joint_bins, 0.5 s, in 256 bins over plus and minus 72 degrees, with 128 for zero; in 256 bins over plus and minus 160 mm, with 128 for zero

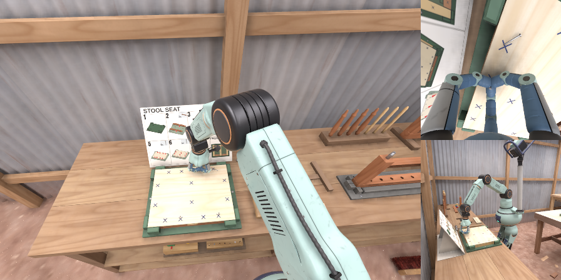R joints -21 53 85 -3 37 -146, 524 210 825, 1 0 -100, -98 18 0, 0, tips 0 -6 130, 6 3 130, -5 3 130. Torso joints 313. Base. Head -5 48. Camera 44 202 1564, 67 -6 -74, -9 -100 0

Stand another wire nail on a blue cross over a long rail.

128 129 127 128 128 128 29 128 128 128 128 128 129 128 128 128 128 128 128 128 128 128
